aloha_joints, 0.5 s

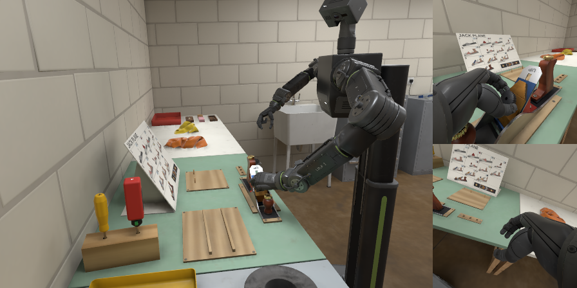R joints 51 101 -84 138 52 -23 58, 347 -283 1027, -3 38 -93, 100 8 0, 32, tips 12 17 104, 20 62 105, 5 62 106, -8 34 56, -18 34 49. L joints 20 80 -77 112 72 24 26, 373 244 921, 20 -68 -70, -95 5 -31, 27, tips 15 -18 104, 19 -57 105, 5 -58 105, -8 -33 52, -17 -33 47. Torso joints 843. Base. Camera 381 1232 1357, 15 -95 -27, -99 -14 -3
[0.346, 1.388, -1.348, 1.947, 1.252, 0.424, 0.461, 0.33, 0.015, -0.018, 0.104, 0.019, -0.057, 0.105, 0.005, -0.058, 0.105, -0.008, -0.033, 0.052, -0.017, -0.033, 0.047, 0.895, 1.769, -1.468, 2.402, 0.909, -0.393, 1.012, 0.40, 0.012, 0.017, 0.104, 0.020, 0.062, 0.105, 0.005, 0.062, 0.106, -0.008, 0.034, 0.056, -0.018, 0.034, 0.049, 0.843, 0.000, 0.000, 0.000]

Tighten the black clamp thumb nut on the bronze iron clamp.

[0.600, 1.234, -1.497, 1.534, 0.169, 0.968, 0.683, 0.15, 0.012, -0.033, 0.101, 0.019, -0.053, 0.104, 0.005, -0.052, 0.103, -0.008, -0.033, 0.049, -0.018, -0.033, 0.044, 0.895, 1.767, -1.469, 2.400, 0.908, -0.394, 1.013, 0.41, 0.012, 0.016, 0.104, 0.020, 0.061, 0.105, 0.005, 0.062, 0.106, -0.008, 0.034, 0.056, -0.018, 0.033, 0.048, 0.844, 0.000, 0.000, 0.000]
